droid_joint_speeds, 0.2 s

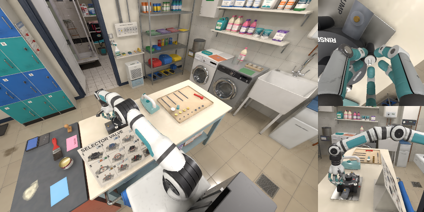R joints -11 69 44 1 67 31, 780 149 94, 0 1 -100, 94 -33 0, 33, tips 0 -25 147, 23 -7 147, 14 20 147, -15 20 147, -24 -8 146. Torso joints 767. Base. Head -33 44. Camera 12 143 856, 59 -39 -70, -55 -83 0

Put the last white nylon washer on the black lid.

[0.00, 0.00, 0.00, 0.00, 0.00, 0.00, 0.79, 0.000, 0.000, 0.000, 0.000, 0.000, 0.000, 0.000, 0.000, 0.000, 0.000, 0.000, 0.000, -0.011, 0.002, 0.002, 0.000, 0.000, 0.000, 0.00, 0.00, 0.00]
